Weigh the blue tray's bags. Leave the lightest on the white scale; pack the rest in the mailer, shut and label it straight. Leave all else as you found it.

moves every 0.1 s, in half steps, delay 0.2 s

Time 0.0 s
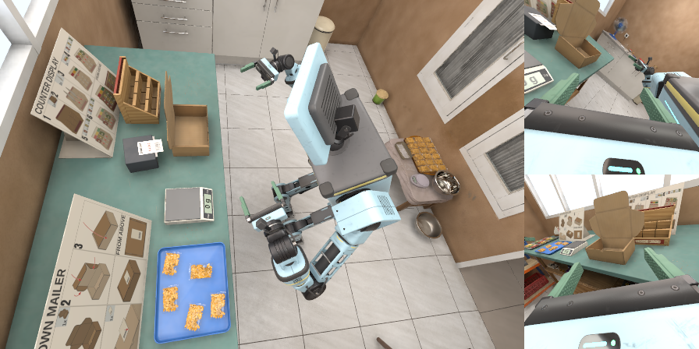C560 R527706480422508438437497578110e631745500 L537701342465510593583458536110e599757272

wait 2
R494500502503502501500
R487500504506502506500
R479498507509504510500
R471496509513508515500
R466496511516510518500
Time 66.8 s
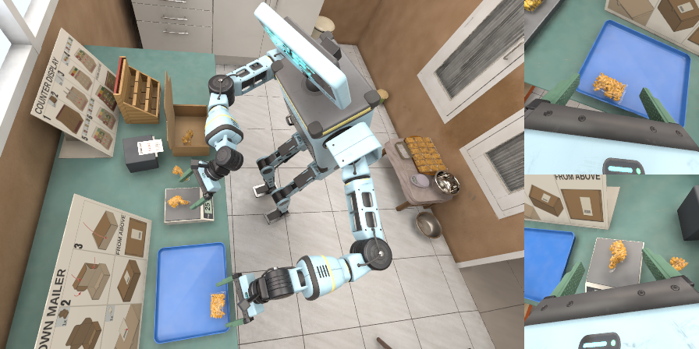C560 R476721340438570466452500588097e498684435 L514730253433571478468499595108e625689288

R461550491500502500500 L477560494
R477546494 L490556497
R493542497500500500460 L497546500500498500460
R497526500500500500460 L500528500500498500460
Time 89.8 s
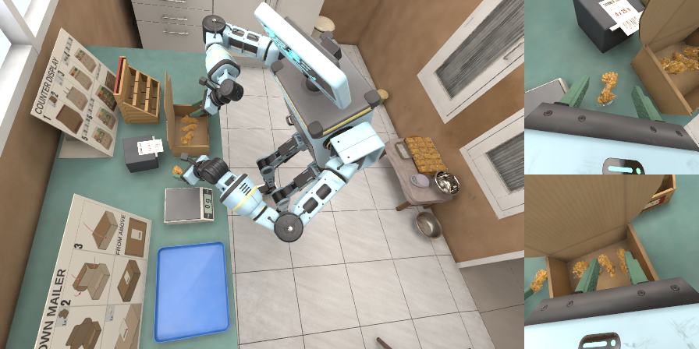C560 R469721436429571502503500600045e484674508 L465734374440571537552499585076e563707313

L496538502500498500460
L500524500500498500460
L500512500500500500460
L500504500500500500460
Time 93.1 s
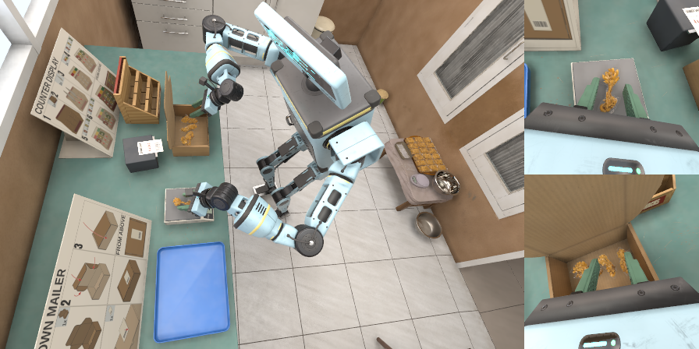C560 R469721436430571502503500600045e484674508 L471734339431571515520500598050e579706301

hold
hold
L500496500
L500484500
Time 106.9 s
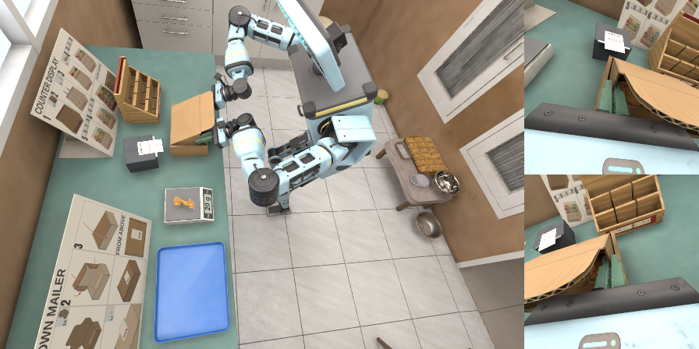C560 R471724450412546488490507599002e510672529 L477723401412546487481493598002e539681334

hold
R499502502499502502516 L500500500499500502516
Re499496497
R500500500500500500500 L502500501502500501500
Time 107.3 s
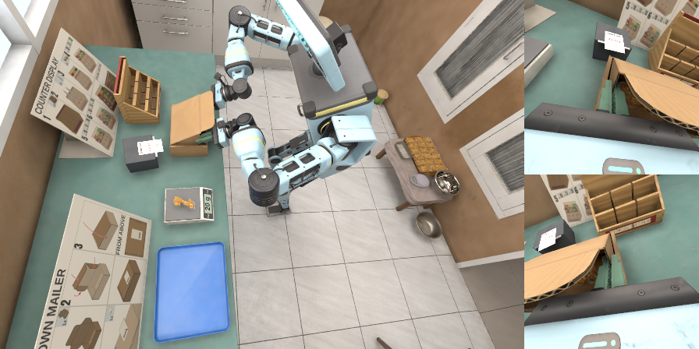C560 R471724450412546488490507599002e510672529 L477723401412546487481493598002e539681334

hold
R500500500
hold
hold
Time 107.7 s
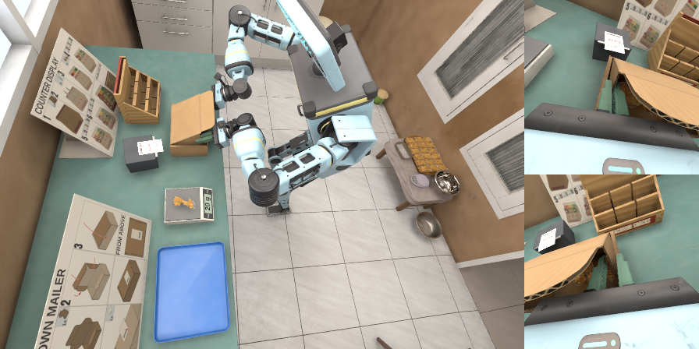C560 R471724450412545488490507599018e510671528 L477723401412546487481493598003e539681334

hold
R504498502 L503498499
R514494502 L514492502
R527486503 L526486505
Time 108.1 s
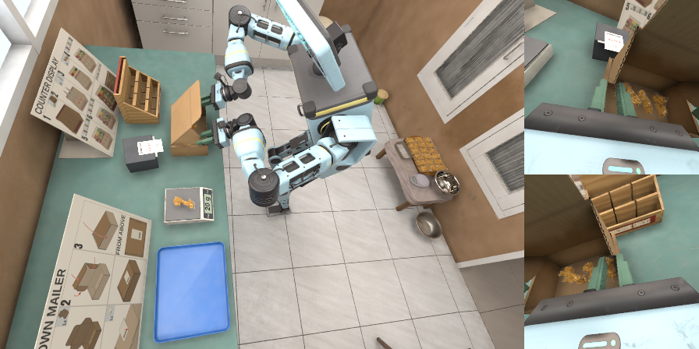C560 R471724450412545488491507599018e510671528 L477723401412546487481492598018e539681334

R537480505 L537480505
R540480504 L542478505
R535484504e501490494 L534482506
R525488502e500490496 L524488504
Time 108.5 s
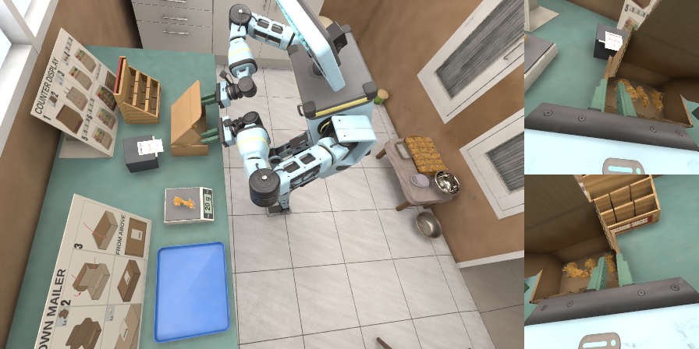C560 R477720451412545488490508599018e510670529 L484720402412546487481492598018e539680334

R513492501e500494500 L512494503
Re500500500
L500500500
hold
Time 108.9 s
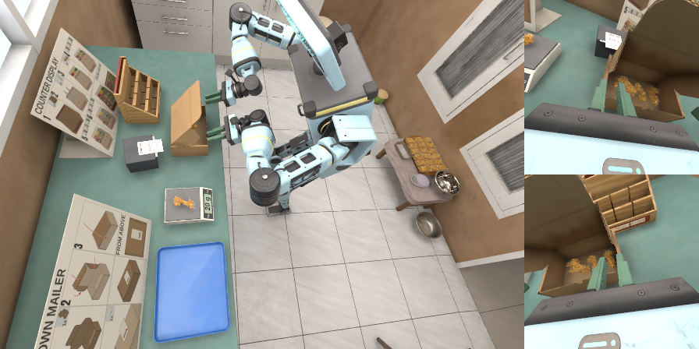C560 R482718452412545488490507599018e510669529 L488718403412546487481492598018e539679334

hold
R496490520 L502490481
R493480543501500498540 L504480460503500499517e529478458
R485472561501500492540e531468574 L507472449509502493500
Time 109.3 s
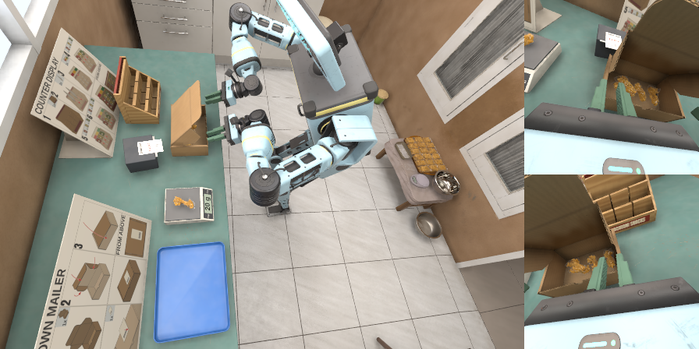C560 R482718452412545488490507599018e510669529 L489717403412546487482492598018e539679334

R475472570503498482540e543462588 L506470446519504486500
R460478568509496469540 L501474457530506480500
R452488562512494457540 L496482474539508475500
R448494552512494451540 L494490489542510472500
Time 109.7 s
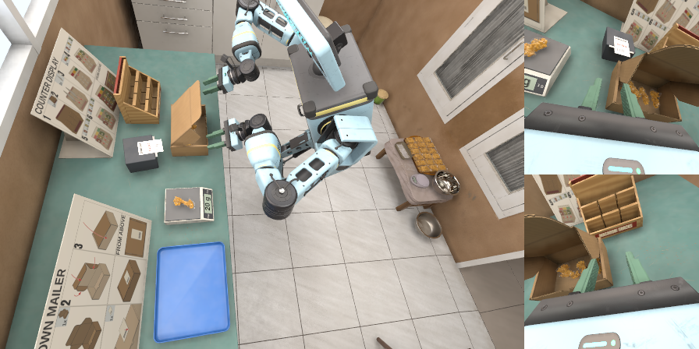C560 R477712466417554489490506599057e517663544 L490711392415553494482483597035e549674322

R444494539510494450500e515468511 L494492499544510473500
R435496525509494454500e495470481 L491494505544508473500
R426496510507494462500e477486458 L492494508544508473500
R421498492506496475500e467498445 L492494508545510471500
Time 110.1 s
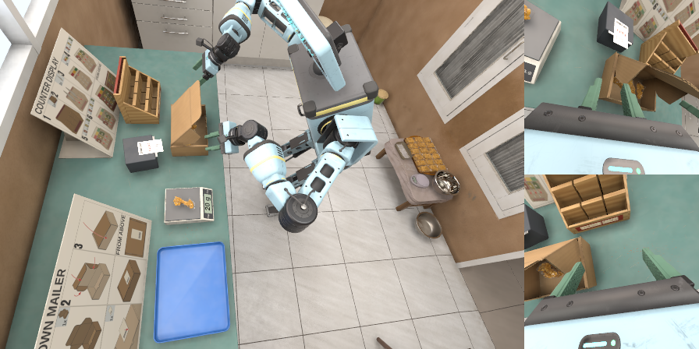C560 R465711476441580491487501599104e524656553 L488709390428567518482457588035e562672311

R422498478503498488500e464504437 L493490506542510472500
R434500476502500496500e471504444 L493490506542510472500
R453502482 L494490508544510473500
R476500490 L495486507544508473500
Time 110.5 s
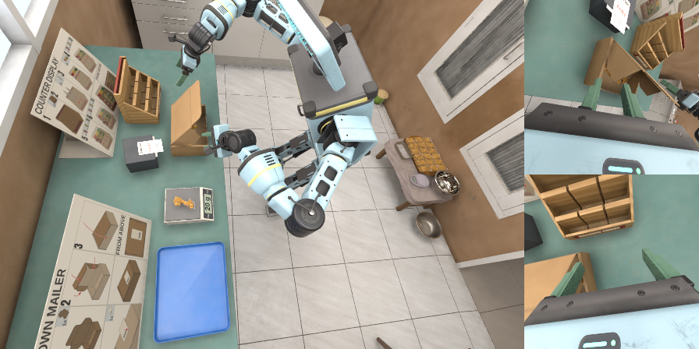C560 R448710473455589492484500599104e518654542 L487707391445570545476435572035e567673308

R493500497 L495486507545508471500
L495486507545510471500
L493486506544510473500
L493484506544510473500
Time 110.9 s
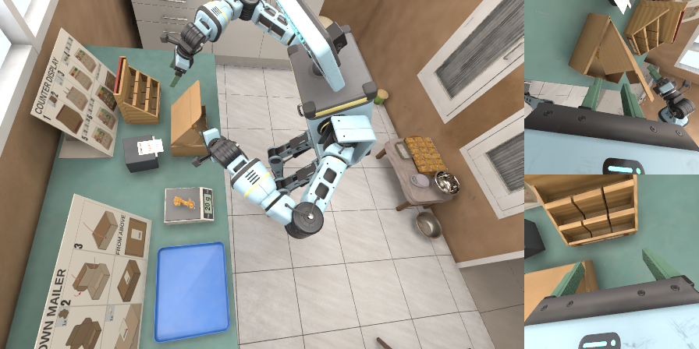C560 R443710471455589493484500599104e515655536 L485704393462560570464420549035e568677308

L493484506545510471500
L494482504545508471500
L492482503544508473500
L492482503544510473500
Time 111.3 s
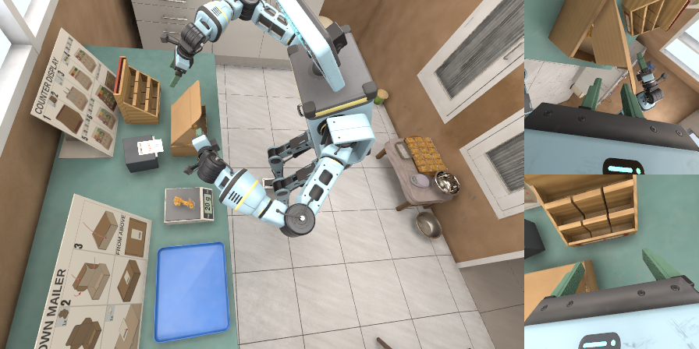C560 R443710471455589493484500599104e515655536 L484701394476543587452417527035e565685310

L492482503542510472500
L491482501542508472500
L490482498542508472500
L492484499539508475500e486528522
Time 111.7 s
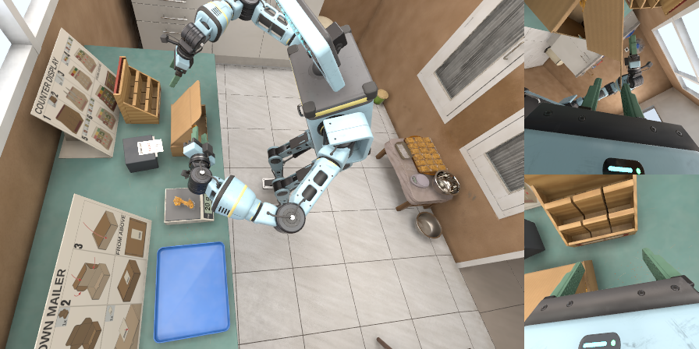C560 R443710471455589493484500599104e515655536 L482697394490512599434425502035e561694315

L492486499531506483500
L496492500517504490500
hold
hold
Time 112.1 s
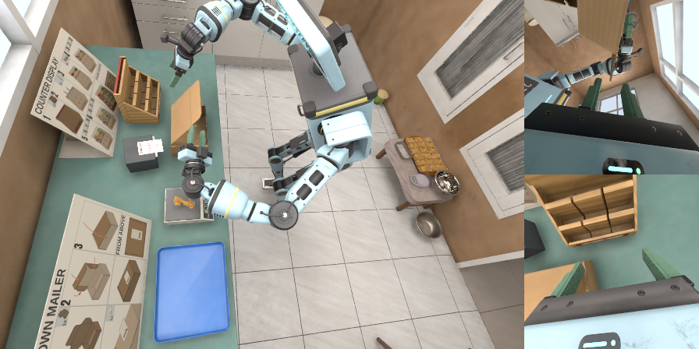C560 R443710471455589493484500599104e515655536 L480693394495487599423438488035e558700319

hold
L498498519
L499494539501498498500
L499492549
L497492549
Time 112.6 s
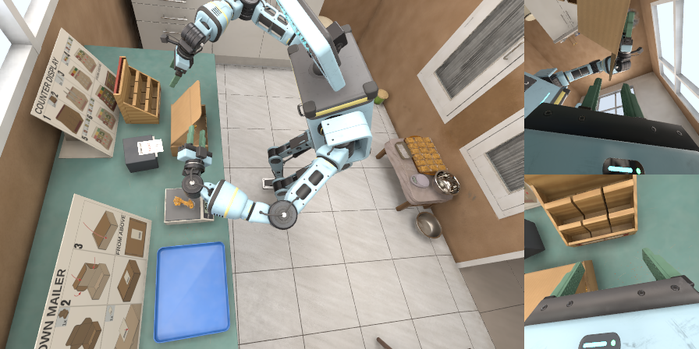C560 R443710471455589493484500599104e515655536 L480693394495486599422439487035e557701320

L498492547
L499494539
L499496523
hold
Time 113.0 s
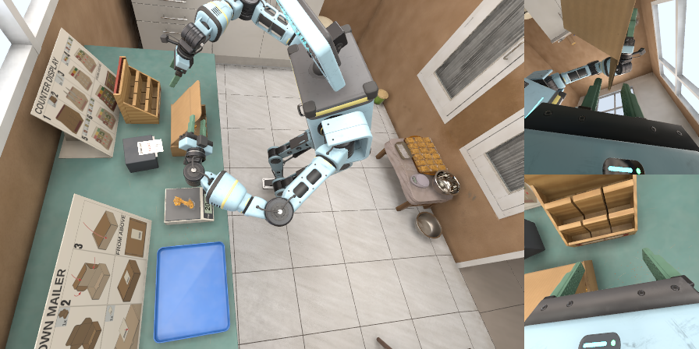C560 R443710471455589493484500599104e515655536 L479691406494486599421440487035e554702323

hold
L501502498500500500465
hold
hold
